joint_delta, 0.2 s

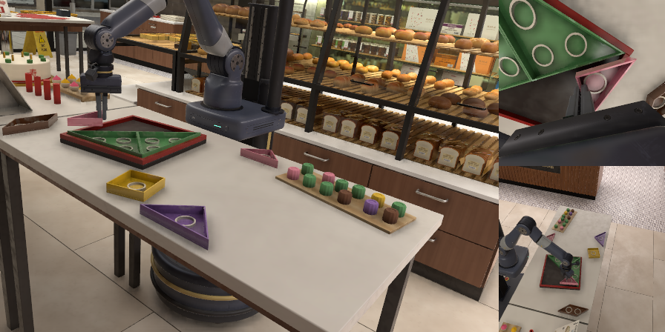R joints 5 44 79 0 57 -60, 555 -43 895, -1 0 -100, 82 -57 -1, 2. Torso joints 491. Base. Camera 1290 1048 1269, -76 -54 -36, -62 78 11

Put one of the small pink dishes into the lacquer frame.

R496503510495479507498 B500500500
